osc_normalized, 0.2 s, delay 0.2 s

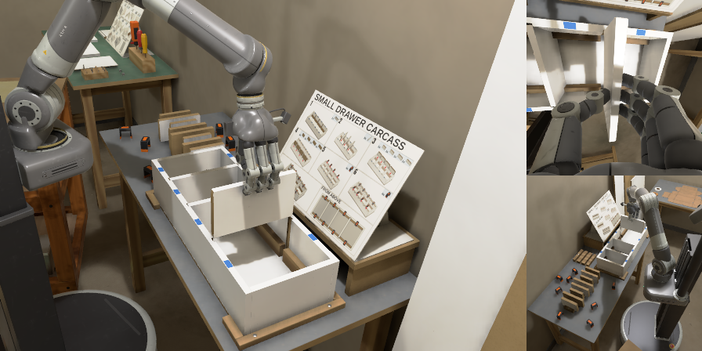R 305 -571 272, -6 -19 -98, -28 -94 20, 9, tips 0 -17 175, 30 16 177, 0 15 178, -30 15 177. Base. Camera -378 -1221 835, 64 58 -50, 69 -72 5

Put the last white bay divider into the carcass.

[-0.007, 0.001, -0.032, 0.000, 0.000, 0.000, 1.00, 0.000, 0.000, 0.000, 0.000, 0.000, 0.000, 0.000, 0.000, 0.000, 0.000, 0.000, 0.000, 0.000, 0.000, 0.000]
